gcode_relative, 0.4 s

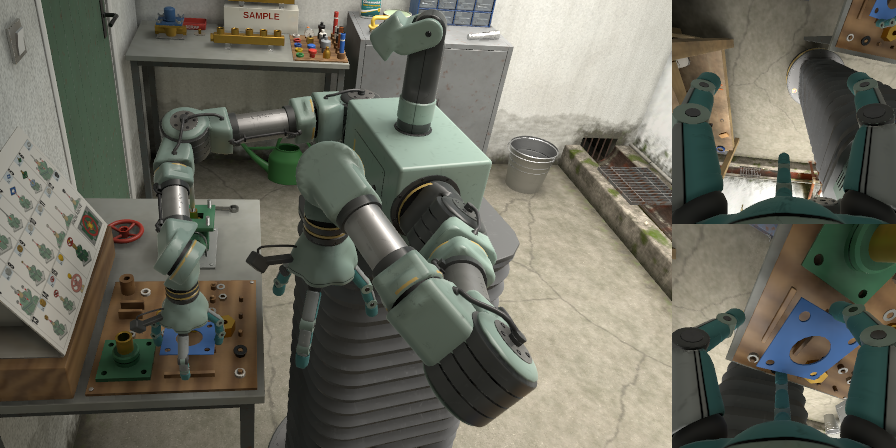R 451 42 63, 0 -1 -100, -18 -98 1, 107, tips 0 -57 148, 58 29 147, -57 28 147. L 278 300 365, 0 0 -100, 50 -87 0, 142, tips 0 82 147, 71 -41 147, -71 -41 147. Base. Camera 487 890 967, -29 -77 -57, -95 29 9

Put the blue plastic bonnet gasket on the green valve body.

T1 G91 G1 X-10.4 Y-75.3 Z51.4 A-1.5 B0.4 C0.0 S92.6
T2 G91 G1 X-0.1 Y-0.8 Z0.2
